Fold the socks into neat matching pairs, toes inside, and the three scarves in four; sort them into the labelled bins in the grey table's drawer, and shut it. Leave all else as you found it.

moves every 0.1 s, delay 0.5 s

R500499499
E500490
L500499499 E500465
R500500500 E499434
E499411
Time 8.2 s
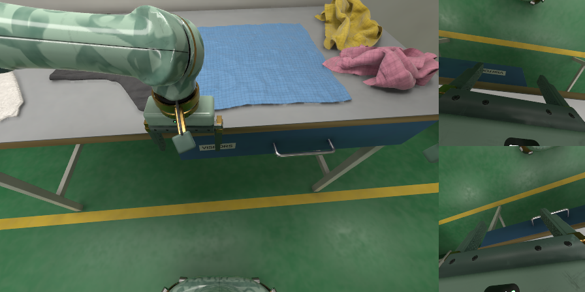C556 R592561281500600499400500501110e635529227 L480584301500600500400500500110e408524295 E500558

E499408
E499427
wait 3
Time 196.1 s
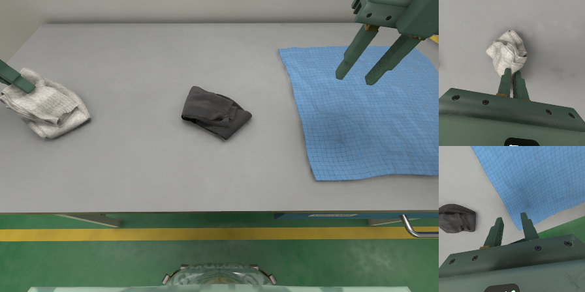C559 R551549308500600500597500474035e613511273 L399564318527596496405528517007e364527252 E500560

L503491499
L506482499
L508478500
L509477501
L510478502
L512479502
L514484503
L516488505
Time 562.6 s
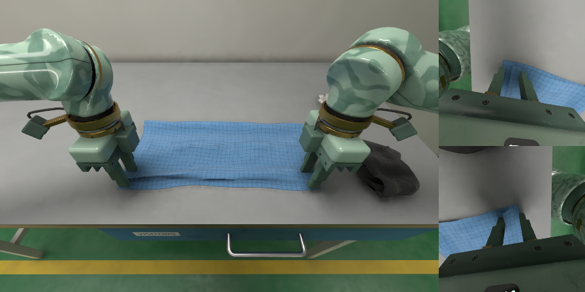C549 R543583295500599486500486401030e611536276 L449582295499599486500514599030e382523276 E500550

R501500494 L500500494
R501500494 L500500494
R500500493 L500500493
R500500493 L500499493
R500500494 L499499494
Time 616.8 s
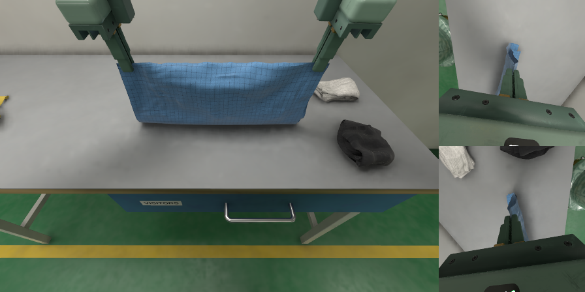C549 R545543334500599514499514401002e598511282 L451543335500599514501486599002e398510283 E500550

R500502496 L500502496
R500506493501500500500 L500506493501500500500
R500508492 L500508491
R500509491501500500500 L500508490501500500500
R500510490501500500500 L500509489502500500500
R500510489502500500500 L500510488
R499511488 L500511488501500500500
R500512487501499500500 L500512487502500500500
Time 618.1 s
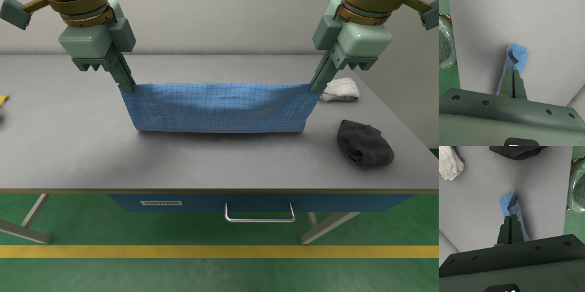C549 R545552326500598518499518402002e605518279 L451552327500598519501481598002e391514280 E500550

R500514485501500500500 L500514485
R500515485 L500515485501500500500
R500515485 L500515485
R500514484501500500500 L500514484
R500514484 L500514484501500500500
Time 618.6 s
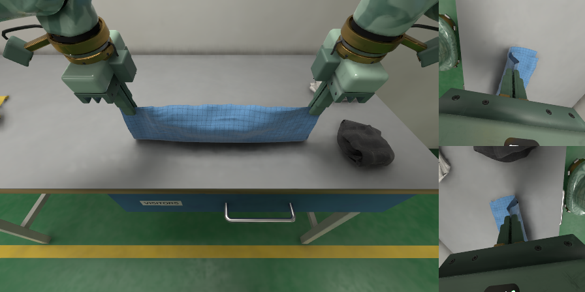C549 R545560319500598520500520402002e609523277 L451560319500598521501479598002e386518278 E500550

R500514485 L500514485
R500513486 L499513486
R500513486 L500513486
R500512486501500500500 L500512486
R500511487 L500511487501500500500
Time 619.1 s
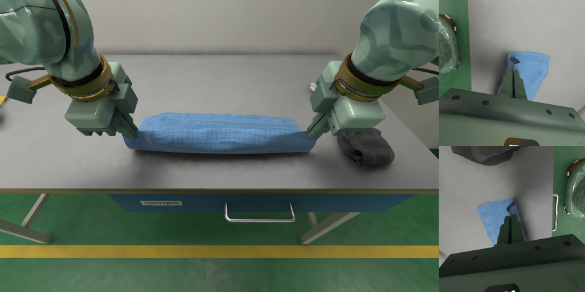C549 R545569310500597523500523403002e613528274 L451569311500597522501478597002e383522276 E500550

R500510488 L500510488
R500510489 L500510489
R500509490 L500509490
R500508490 L500508490
R500507492 L500506492
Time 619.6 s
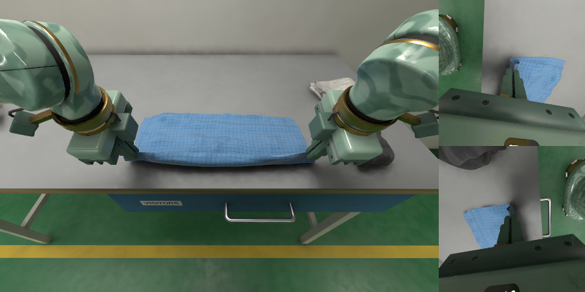C549 R545576303500597524500524403002e615532272 L451576304500597523501477597002e380525274 E500550

R500503496 L500503495
R500501498 L499501499501500500500
R500500499501501499500
L500499499
R500499499500500500500
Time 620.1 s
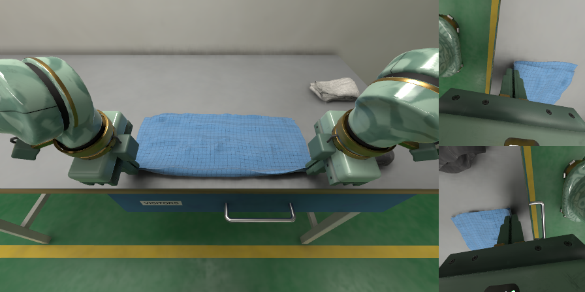C549 R545581298500597524500524403002e616535271 L451581298500597524501476597002e379527274 E500550

hold
hold
R500500499500500500511 L500500499500500500511
R500500498500500500513 L500500498500500500513
R500500497 L500500497
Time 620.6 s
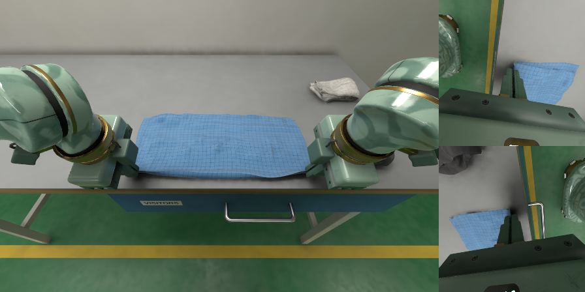C549 R545581298500597524499524403002e616535271 L451581298500597524501476597002e379528273 E500550

R500500497500500500507 L500500497500500500507
R500500497 L500500497
R500500497 L500500497
R500500495497500500500 L500500495497500500500
R500500493494500500500 L500500493494500500500
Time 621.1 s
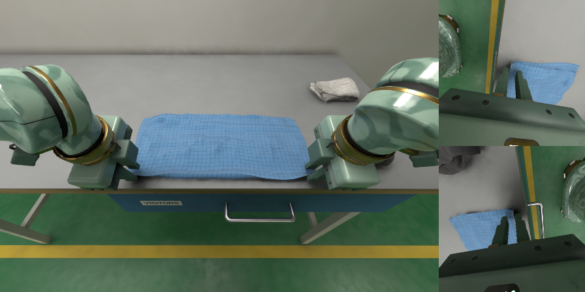C549 R545582297500597524499524403015e616536271 L451582297500597524501476597015e379528273 E500550

R499500492492499500500 L500500492492500500500
R499500492492499501500 L500500492492500500500
R500499492493500501500 L500500492492500500500
R500499492493500500500 L500499492493500500500
L500499495496500500500
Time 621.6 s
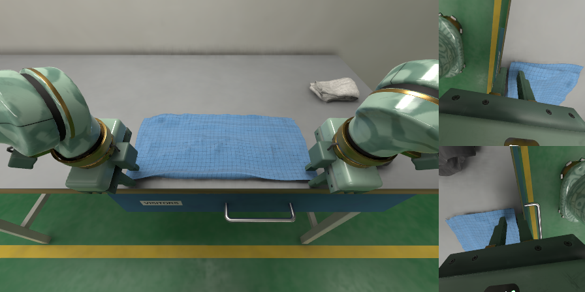C549 R545582295500598520499520402022e616536271 L451582295500598520501480598022e379527273 E500550

hold
R500500499
hold
hold
hold
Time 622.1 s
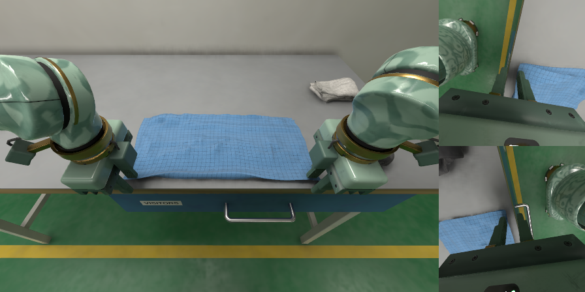C549 R544582291500600507500507400022e616536272 L451582291500600507501493600022e380526274 E500550

hold
R501500500
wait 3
R501490500 L499491500
R501481500499500500500 L498482500500499500500
R501479500499498500500 L499479501500498500500
R500480503499496500507 L500480502499497500508
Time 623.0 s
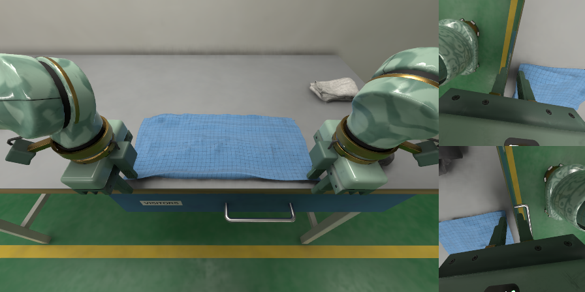C549 R545582291500600507500507400022e616536272 L451582292500600507501493600022e380527274 E500550

R498481506499493500500 L501481503499494500500
R496481509499490499507 L502482504499492500514
R495482514499488499500 L505483505498491499500
R492484518498488500505 L507485507498490499506
R490487523498488500500 L508487509498490500500
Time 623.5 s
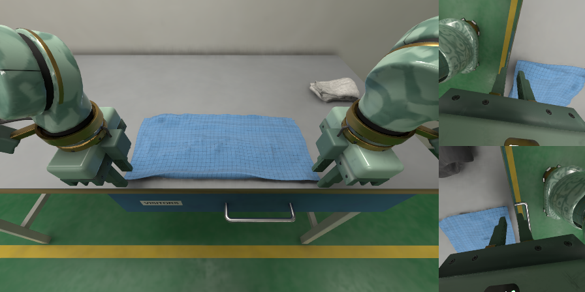C549 R545574292500600506503506400029e615532272 L450574292500600506498494600022e380521273 E500550

R488488526499488500505 L509489510498491500505
R487491527499489500500 L510491510498492500500
R487494527499490500504 L511493510499492500503
R488496525500492500500 L511496509499493499500
R489497521500494500500 L509498507499495499500
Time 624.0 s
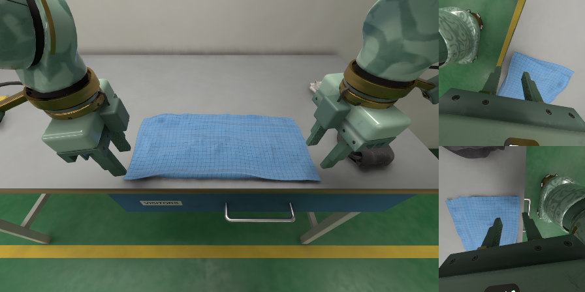C549 R541565301500600502524502403041e609525277 L453565296500600503480497598042e384514274 E500550

R494499512500496500500 L505499504500497500500
hold
R500499500
hold
R499500500 L500500499
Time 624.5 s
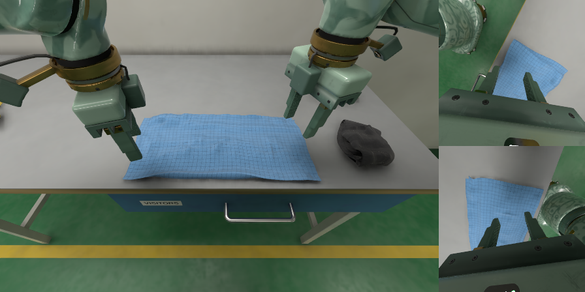C549 R535562315500600499541499409050e599521284 L459562301500600500467500594050e390511278 E500550

R497500503501497500500 L504500498500497500500
R493500508501494500500 L507500498500494500500
R491500511500493500500 L509500498500492500500
R489501512500492500500 L510501498500491500500
R489501513501490501500 L511501497500491499500
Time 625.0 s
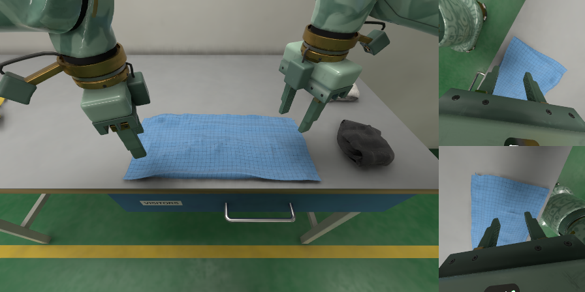C549 R534562316500600499542499409050e598521285 L459562302500600500466500594050e391510279 E500550

R488501514501489501500 L512501497500490499500
R487501514501489500500 L513501497500489500500
R486502514501489500500 L513501497500488500500
R485502514501488500500 L514502497500488500500
R485502514501487501500 L515502497500488500500
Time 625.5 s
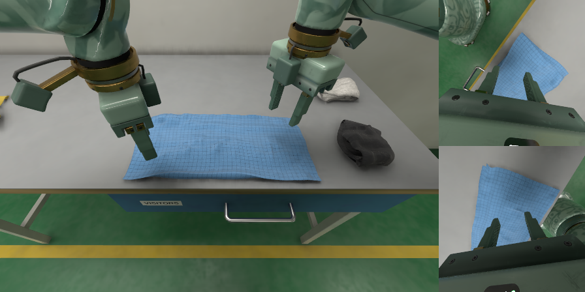C549 R529562323500600500555500417050e592520288 L464563301500600500452500588050e395508280 E500550

R485503514501487501500 L515503497500487500500
R485503512501487500500 L515503498500486500500
R485503511501486500500 L515503498500486499500
R485503510501486501500 L515503498500486499500
R485504508501487501500 L515503499500487500500
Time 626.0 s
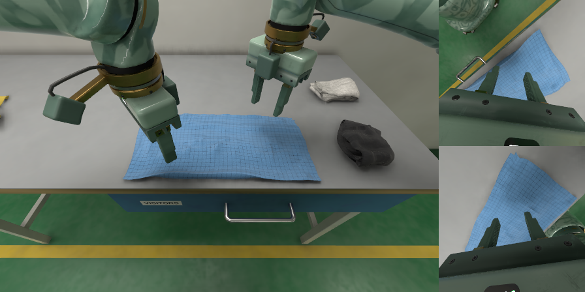C549 R521564331500600500573500431050e583519292 L472564300500600500434500575050e402504283 E500550

R486504508501488500500 L515503499500487500500
R486504507501489500500 L515504499500486500500
R486504507500489500500 L514504499501486500500
R486504506500489500500 L513505499501487500500
R487504505501489501500 L513505499500487499500
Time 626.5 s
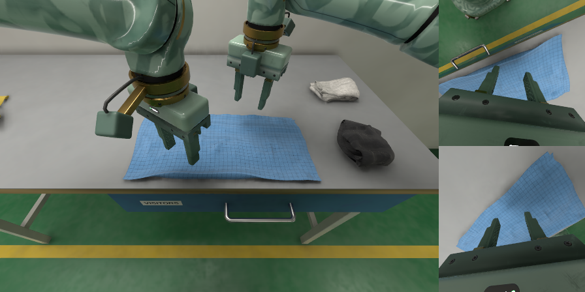C549 R513566337499600500588501453050e573519295 L480566299500600500416500555050e410501285 E500550

R488505505501489501500 L513505498500488499500
R488505504501490500500 L512505499500488500500
R489505503501491500500 L511504499500489500500
R490505503501491500500 L510504499500490500500
R491504502500491500500 L510504499500490500500
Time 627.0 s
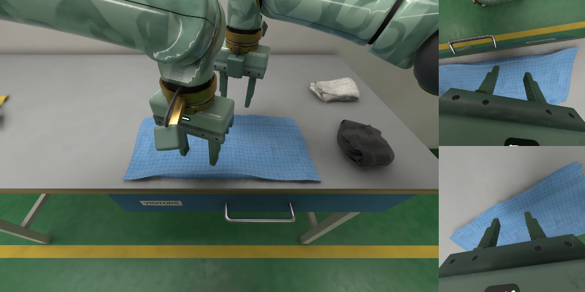C549 R505569341500600500596500473050e563520296 L488569299500600500405500531050e419498286 E500550

R492504501500492500500 L509504499500491499500
R492503500500494500500 L508504499500492499500
R494503499501495501500 L506503499500494500500
R497501499501497501500 L503501499501497500500
R499499500500499500500
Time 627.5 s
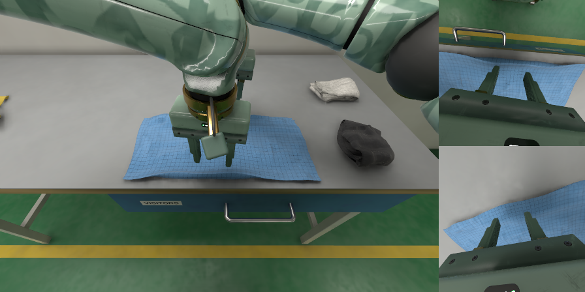C549 R499572343500600500600500491050e556521297 L494572299500600500400500510050e426497287 E500550

L500499500
L500499500500500500500
R501500499 L500500499
R501503498 L500503499
R500507497 L500507499
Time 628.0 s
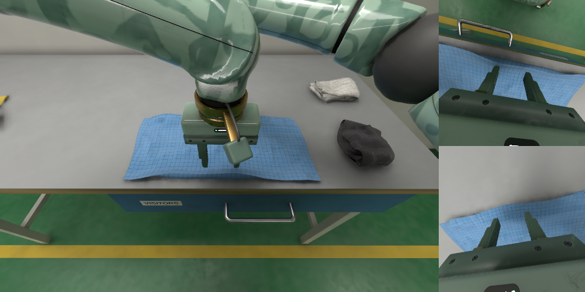C549 R497573343499600500600501499050e553522297 L497573299500600501400500501050e429496287 E500550

R500510497 L500510499
R501511496 L501512499
R501512495 L501512499499499500500
R500512495 L500512499499499500503
R500511496 L500511499500500500500
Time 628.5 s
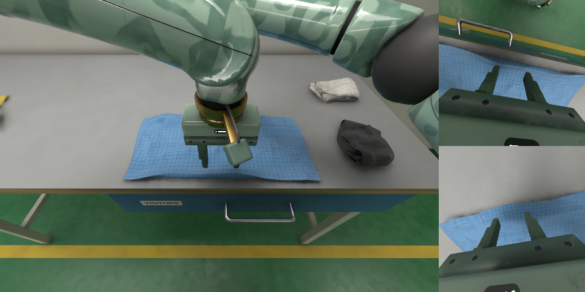C549 R497575343499600500600501499050e554523297 L497575299500600501400500501050e429497288 E500550

R500508497500500499500 L500508499
R501504498 L500504499500500500497
hold
hold
hold
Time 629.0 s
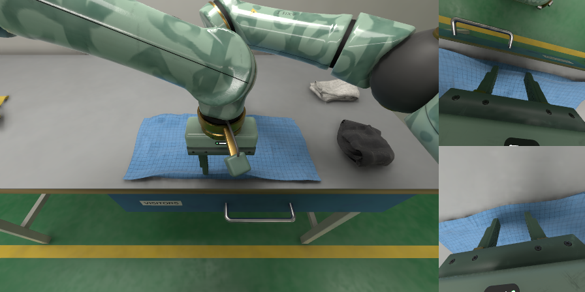C549 R497582341499600500600501499050e557527298 L497582299500600500400500500053e430501290 E500550

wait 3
L500500499500500500503
R500501499 L500501499
R500503499 L500502499
R500504500 L500502500500500500497
R500503500 L500502500
R500504499 L500502499
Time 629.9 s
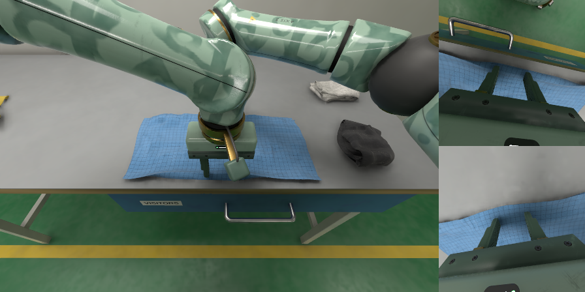C549 R497583340500600500600500499050e557527298 L497583298500600499400500500050e430502290 E500550

L500503499
R500504500
hold
hold
hold
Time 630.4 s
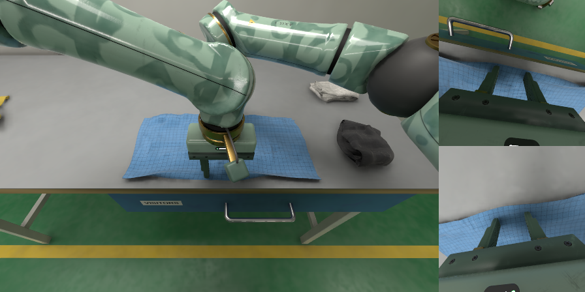C549 R497584341501600500600499499050e557528298 L497584299500600500400500500050e431502291 E500550

hold
R500504500500500501496 L500503500500500500496
hold
hold
hold
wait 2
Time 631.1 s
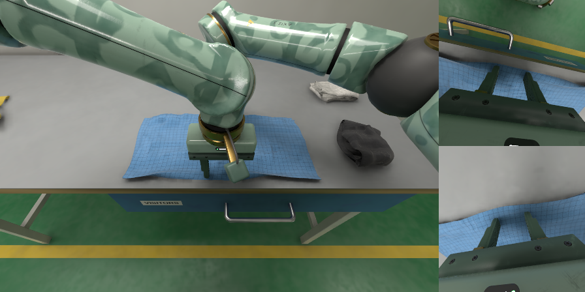C549 R497584341501600501600499499048e556528298 L497584299500600500400500500050e431502291 E500550

R499504499499500501495 L500503499500500500495
hold
hold
L500504500
R499504500500499501496 L500503500499500500496
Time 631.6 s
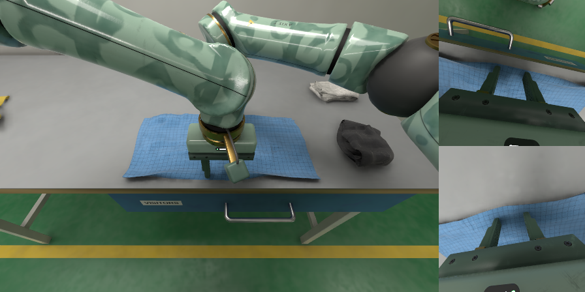C549 R497584341501600501600499499047e556528298 L497584299500600500400500500047e431502291 E500550

hold
R499505500499500501495 L500503500500500500494
hold
R499504499500500501495 L499504500499500500496
hold
R499504500499500501495 L500503500500500500494
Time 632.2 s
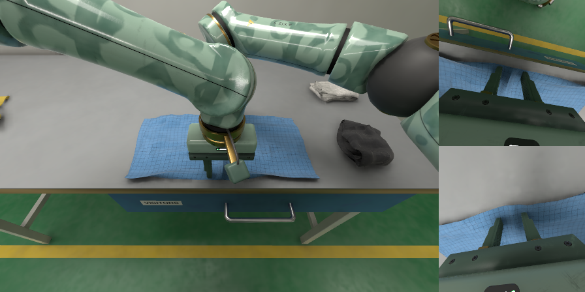C549 R497584341501600501600499500039e556528298 L497584299500600500400500500039e431502291 E500550

hold
R499505499500500501496 L499503500500500500496
hold
R499504499499499501495 L500504500500500500495
hold
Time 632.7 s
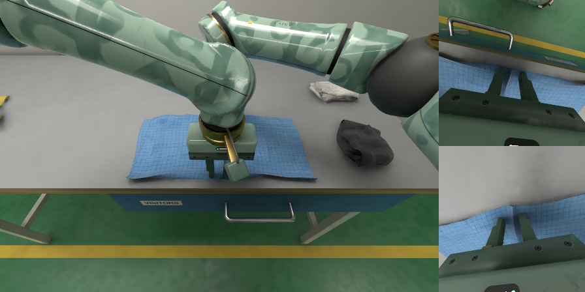C549 R497584341501600501600499499025e556528298 L497584299500600500400500500025e431502291 E500550

R499504500499500501495 L500503500499500500494
R500505500
hold
hold
R500500500500500500500 L500500500
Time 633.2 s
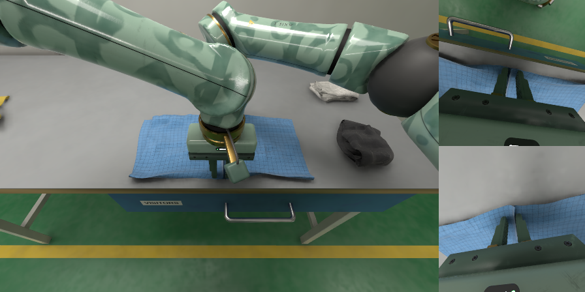C549 R497584341501600501600499500017e557528298 L497584299500600500400500500017e431502291 E500550

hold
hold
hold
L500500500500500500503
R500500500500500500494 L500500500500500500494
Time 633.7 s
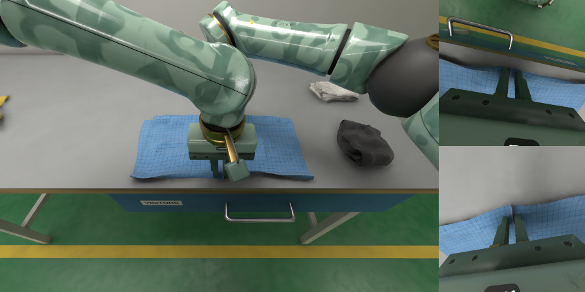C549 R497584341501600501600499499012e557528298 L497584299500600500400500500012e431502291 E500550

R500500500500500500494 L500500500500500500492
R500500499500500500495
hold
hold
hold
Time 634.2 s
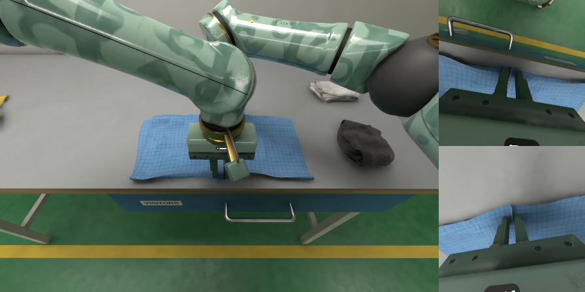C549 R497584341501600501600499499003e557528298 L497584299500600500400500500007e431502290 E500550

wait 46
R500497499498500500500
R500494499497500501500
R499492499497500501500 L500500499
R500492498496500501500
R500495496494499500500
R500497494494499500500
